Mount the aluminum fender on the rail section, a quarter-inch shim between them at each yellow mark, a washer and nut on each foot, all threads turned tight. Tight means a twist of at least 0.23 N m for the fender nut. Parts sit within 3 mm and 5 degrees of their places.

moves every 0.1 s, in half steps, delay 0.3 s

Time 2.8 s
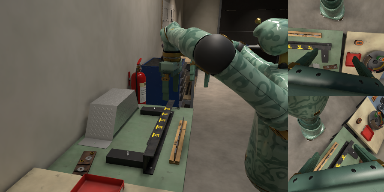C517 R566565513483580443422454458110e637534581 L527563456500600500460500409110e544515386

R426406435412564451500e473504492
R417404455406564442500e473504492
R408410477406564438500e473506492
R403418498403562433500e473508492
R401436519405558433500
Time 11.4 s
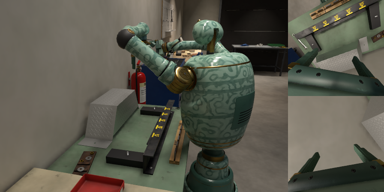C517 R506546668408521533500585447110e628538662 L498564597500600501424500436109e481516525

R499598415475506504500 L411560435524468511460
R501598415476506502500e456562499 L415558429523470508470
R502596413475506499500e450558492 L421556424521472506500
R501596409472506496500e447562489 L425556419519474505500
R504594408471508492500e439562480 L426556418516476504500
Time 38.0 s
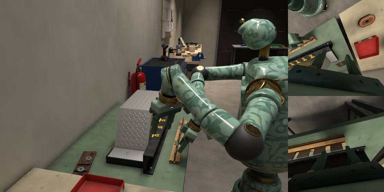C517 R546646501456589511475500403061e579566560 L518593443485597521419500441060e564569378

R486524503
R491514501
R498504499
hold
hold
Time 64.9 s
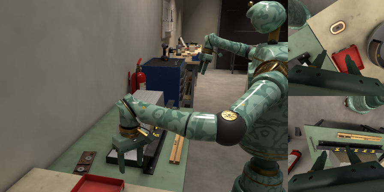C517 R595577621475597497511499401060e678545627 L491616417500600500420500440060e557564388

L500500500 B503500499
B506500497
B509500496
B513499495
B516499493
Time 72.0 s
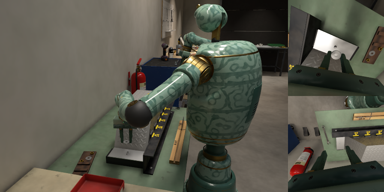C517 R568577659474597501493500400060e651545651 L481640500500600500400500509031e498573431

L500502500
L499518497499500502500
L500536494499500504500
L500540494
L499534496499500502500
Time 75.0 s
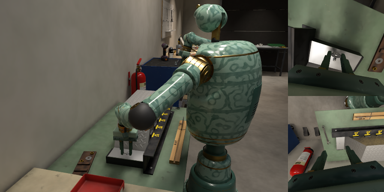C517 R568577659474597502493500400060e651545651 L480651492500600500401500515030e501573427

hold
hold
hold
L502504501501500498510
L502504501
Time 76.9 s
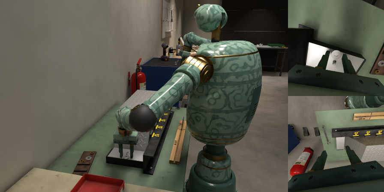C517 R568577659474597502493500400060e651545651 L480654492500600500401500515040e501574427

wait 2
L500492500
L500480500
L501474503
L504476508
L502484518
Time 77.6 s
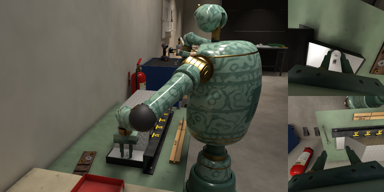C517 R568577659474597502493500400060e651545651 L480652492500600500401500515030e501573427

L502492529
L506500530
L506504525
L503504516
hold
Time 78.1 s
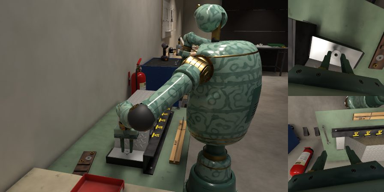C517 R568577659474597502493500400060e651545651 L481648497500600500401500515030e499575430

L500500500
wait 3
L499502497
L499506497
hold
hold
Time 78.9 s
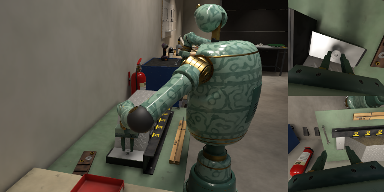C517 R568577659474597502493500400060e651545651 L481649499500600500401500515030e499577431

hold
L501504498
L501510498
L500516500
L500516500
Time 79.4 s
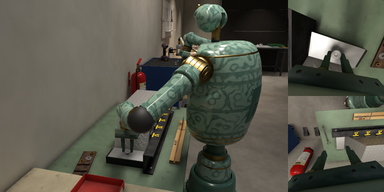C517 R568577659474597502493500400060e651545651 L481650499500600500401500515030e499577431

L502510501
hold
L500500500
hold
L500500500500500500510
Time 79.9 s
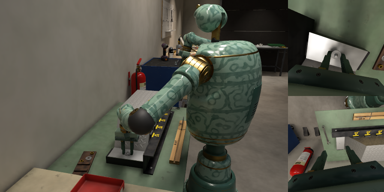C517 R568577659474597502493500400060e651545651 L481654499500600500401500515030e500579432

hold
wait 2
L500494500
L500472500
L494448500500498500500
L461444501500490500500
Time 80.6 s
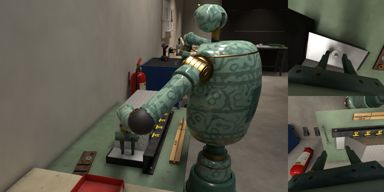C517 R568577659474597502493500400060e651545651 L481654499500600500401500515040e500579432

L424456504500482500500
L397480507499476497500
L384498509501472498500
L380506507500470500500
L380508507499470502500
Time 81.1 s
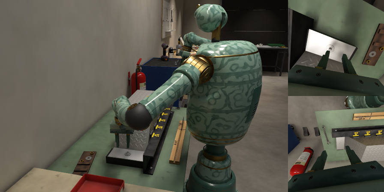C517 R568576659474597502493500400060e651545651 L470642500500600500400500506040e495575435

L382514508499470502500
L393524508499474502500
L428536506499482504500
L461544503499490504500
L485532499
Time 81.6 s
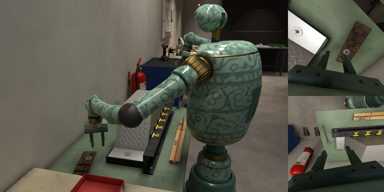C517 R568577659474597502493500400060e651545651 L438645502501600500402502478040e488581454

hold
hold
hold
L501526498
L501550498
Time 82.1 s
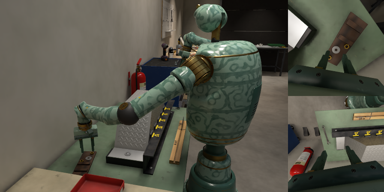C517 R568577659474597502493500400060e651545651 L430652502500600500404500472040e487583461

L500550500
L500538500501500503500
L500520500
hold
hold
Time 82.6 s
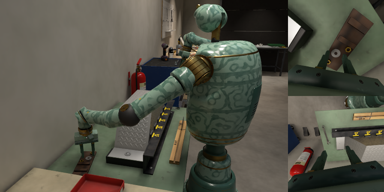C517 R568577659474597502493500400060e651545651 L430661502500600500404500472040e488587464

L500500500500500500503
L500500500500500500460
hold
hold
hold
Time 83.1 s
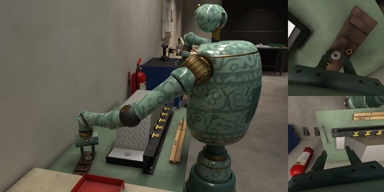C517 R568577659474597502493500400060e651545651 L430663502499600500404499472043e489587464

L501496498
L503472499
L505444504
L525428530501496498500
L546426560501494498500
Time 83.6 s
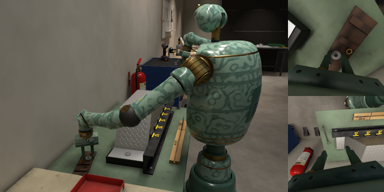C517 R568577659474597501493500400060e651545651 L430660502499600500404499472031e489586463

L559426577502494501500
L560424586503494499500
L555420588501494498500
L548414590501496498500
L544412590501496498500
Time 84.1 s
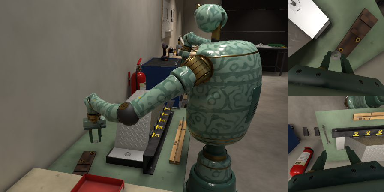C517 R568577659474597501493500400060e651545651 L442641518498600501405499468031e487582460

L540410589
L539408587502498501500
L541408587502496501500
L549416588502496501500
L557420589502496501500
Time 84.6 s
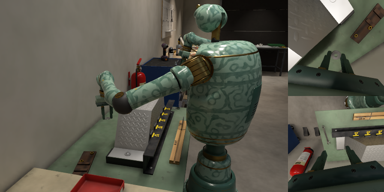C517 R568577659474597502493500400060e651545651 L453617542498600502407499464031e480573474

L569432585500496500500e497458573
L581442583501494498500
L590456580503494499500
L594466575502494501500
L583480558502496501500
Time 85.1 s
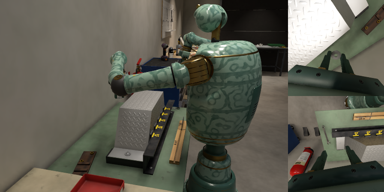C517 R568577659474597502493500400060e651545651 L470597565498600503408499460031e478560494

L568488542503496499500e514492543
L537494522
L511498506
hold
L501500498
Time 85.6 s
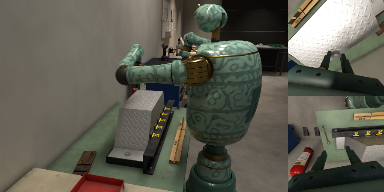C517 R568577659474597501493500400060e651545651 L489592580497600504410499456031e481555508

B501499499
B503493496
B508483489
B514471482
B518460476
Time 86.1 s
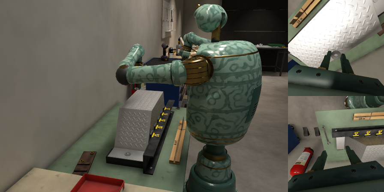C517 R569576660474597502492500400060e652545652 L490592581498600505410500457031e481555510

B521454472
B522451470
B521452471
B519457474
B516465478
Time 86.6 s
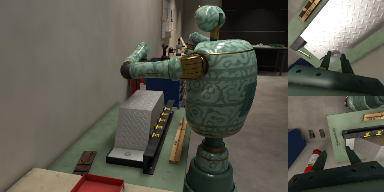C517 R586577685475597504483500401060e668545669 L500592614498600505406500465031e485555543

B511476485
B506488492
hold
hold
hold
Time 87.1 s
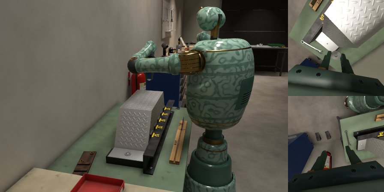C517 R602577704475597505476499403060e682545681 L511592639498600505404500472031e490555569

hold
L522518516496470499500
L540540531495442496500
L542568549497436497500
L534594559497444497500e551550553
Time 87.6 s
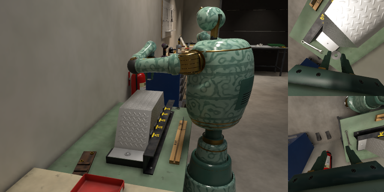C517 R601577703475597506476500403060e682545681 L512594639499600504407500463031e491555570

L521614559498464499500
L509620550500484500500
L505618540
L504610529
L502592518
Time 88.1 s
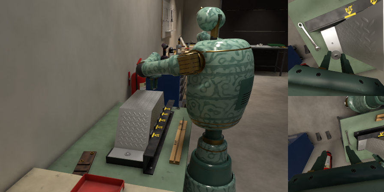C517 R601577703475597506476500403060e681545681 L519619653500600499430499429031e505566583

L501568509
L501538503
L500512500
hold
hold
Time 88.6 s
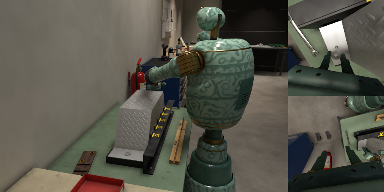C517 R601577703475597506476500403060e681545681 L520641658500600500430500429031e515576587

L504518495
L507536492
L507540492
L504534495
L503520497501500503500
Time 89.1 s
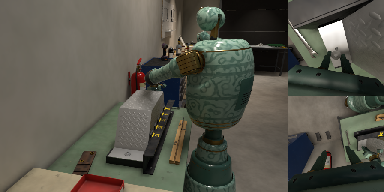C517 R601577703475597506476500403060e681545681 L520645657500600500430500429031e516578586

L501506498
L499500497500500500500
hold
L500500500
L500502500
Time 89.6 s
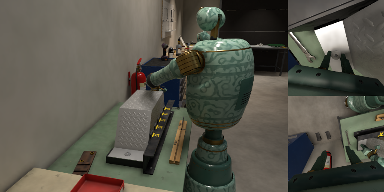C517 R601577703475597506476500403060e681545681 L521650656499600500429499429031e517580586

L498504499
L498506499
L500510500
L500516500
L500518500
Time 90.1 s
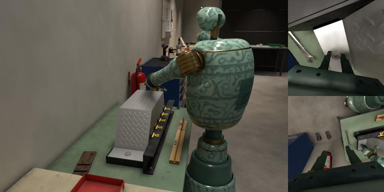C517 R601577703475597506476500403060e681545681 L521651656499600500429500429031e518581586

hold
hold
hold
hold
L500500500500500500510
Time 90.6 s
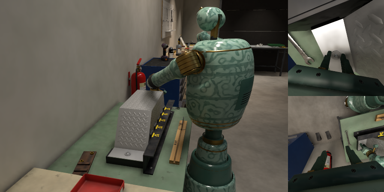C517 R601577703475597506476500403060e681545681 L521654656499600500429499429031e519582586

hold
L500500500
hold
L501494498
L499468497
L492436497500498500500
L462416488500492500500
L427412478500484500500
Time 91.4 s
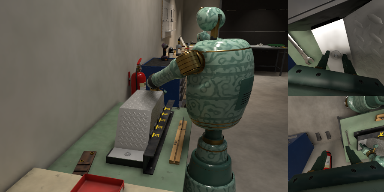C517 R601577703475597506476500403060e681545681 L521653656499600500429499429041e518581586

L401418473500478500500
L388426468498476499500
L385432464498476499500
L385434460500474500500
L390446445500470500500
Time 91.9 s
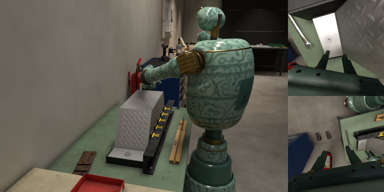C517 R601577703475597506476500403060e682545681 L504632652499600500439500421041e503572579

L395460427500468500500
L405478410500466500500e448482421
L419498396500464500500
L432514384500464500500
L445526378499466497500
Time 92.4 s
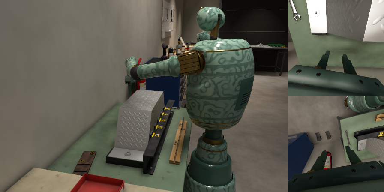C517 R601577703475597506476500403060e682545681 L474617637499600500463500407041e490564564

L456536375499466497500
L466544377500468500500
L471548375500468500500
L475550376498468499500
L478550375498464499500
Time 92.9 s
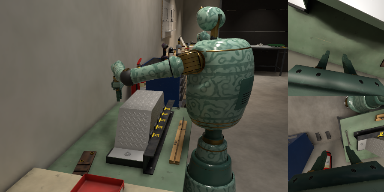C517 R601577703475597506476499403060e682545681 L458624605499600500495500400041e481567533

L476548374500460500500
L474544373501458498500
L472542373501454498500
L470538372500446500500
L468532371498438499500
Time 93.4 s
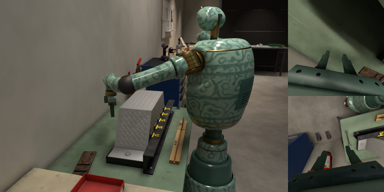C517 R601577703475597506476500403060e682545681 L451637571499600500528500404041e484567506

L464520370498426499500
L462512371500414500500
L457508372500406500500
L458510381500406500500
L470526414500430500500
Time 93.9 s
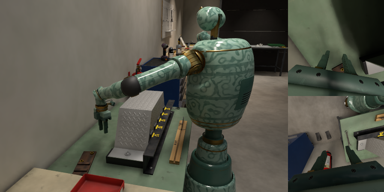C517 R601577703475597506476500403060e682545681 L441645536500600500577500436041e490562489

L484542451498460499500
L494534481498484499500
hold
hold
hold
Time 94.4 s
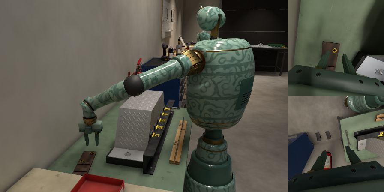C517 R601577703475597506476500403060e682545681 L433652513500600500600500494041e491563487

L497522501500500500487
L495542502500502500500
L497544503
L499532502
L500518500
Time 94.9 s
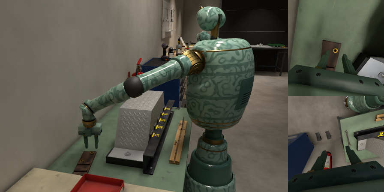C517 R601577703475597506476500403060e682545681 L433656513500600500600500495028e491566490

hold
hold
hold
hold
hold
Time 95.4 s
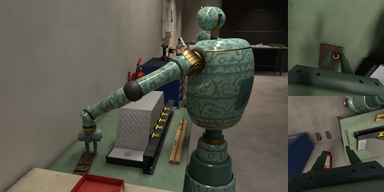C517 R601577703475597506476500403060e682545681 L433662513500600500600500494028e491569492

L501498498
hold
hold
hold
L500500500502500501472
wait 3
L500482500
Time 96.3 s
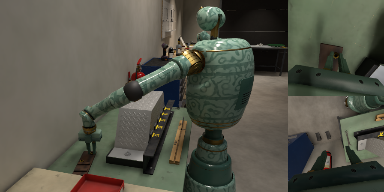C517 R601577703475597506476500403060e682545681 L433662513500600500600500494016e491569492

L502454501
L513442524500514500500
L533450567500538500500
L548464603498556499500
L552474615498560499500
